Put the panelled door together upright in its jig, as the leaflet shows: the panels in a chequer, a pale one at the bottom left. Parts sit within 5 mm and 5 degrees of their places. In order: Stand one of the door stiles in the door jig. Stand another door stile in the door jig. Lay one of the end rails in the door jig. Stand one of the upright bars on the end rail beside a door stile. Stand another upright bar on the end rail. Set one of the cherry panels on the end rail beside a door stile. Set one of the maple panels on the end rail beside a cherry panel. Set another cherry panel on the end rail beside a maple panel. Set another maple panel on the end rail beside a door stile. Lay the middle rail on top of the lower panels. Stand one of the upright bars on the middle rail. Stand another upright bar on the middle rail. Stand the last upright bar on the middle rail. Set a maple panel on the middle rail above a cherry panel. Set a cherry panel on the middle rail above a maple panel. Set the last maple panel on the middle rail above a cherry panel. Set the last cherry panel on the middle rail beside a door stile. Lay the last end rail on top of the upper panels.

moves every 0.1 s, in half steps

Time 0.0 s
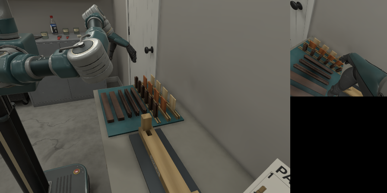C531 R473570453500600500594500533096t515488623i521606624m504606625r487607622l472604602e465541365

R497500502
R497494502
R497480502e499484498
R498462501e499468498
R496450501e499458498
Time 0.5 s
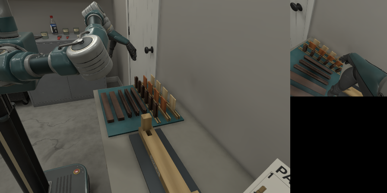C531 R473566453500600500594500533096t515488623i521606624m504606625r487607622l472604602e464537365

R496454501e499460498
R497462502e501466497
R498464501e501464497
R498460501e501460497
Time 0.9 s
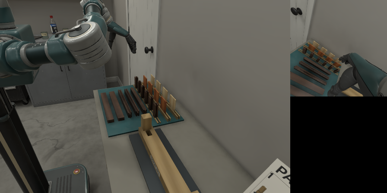C531 R473558453500600500594500533096t515488623i521606624m504606625r487607622l472604602e464529365

R497456502e501456497
R497462502e501460497
R497478502e501474497
hold
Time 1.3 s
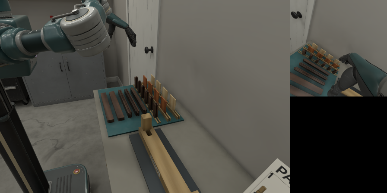C531 R473551453500600500594500533096t515488623i521606624m504606625r487607622l472604602e465521365

hold
hold
hold
hold
B500502499
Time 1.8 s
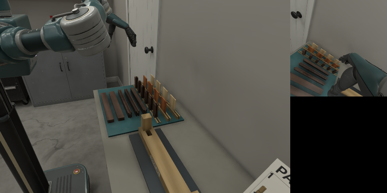C531 R473551453500600500594500533096t515488623i521606624m504606625r487607622l472604602e465521365

B502511495
B505525488
B509541480
B511554474
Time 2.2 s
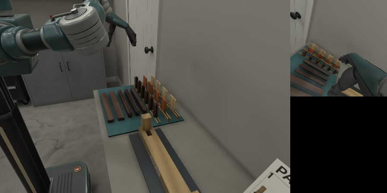C531 R473551457500600500595500530096t515488623i521606624m504606625r487607622l472604602e462521371

B512561471
B512561471
B511555474
B509544479
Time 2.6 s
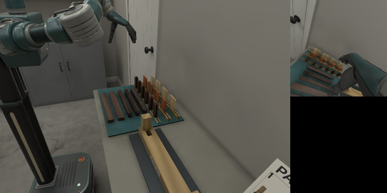C531 R472551474500600500597500523096t515488623i521606624m504606625r487607622l472604602e455521386

B506530485
B503514493
hold
hold
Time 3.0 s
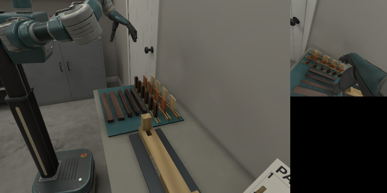C531 R473551479500600500598500520096t515488623i521606624m504606625r487607622l472604602e452521392

hold
hold
hold
hold
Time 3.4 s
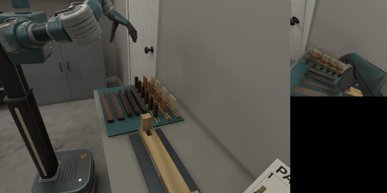C531 R473551477500600500598500520096t515488623i521606624m504606625r487607622l472604602e453521391

hold
hold
hold
hold
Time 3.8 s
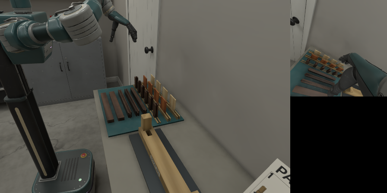C531 R473551478500600500598500520096t515488623i521606624m504606625r487607622l472604602e453521391

hold
R495502506503500501500
R493506512507500503500
R489512520513500508500
R485518527518500512500e501516494
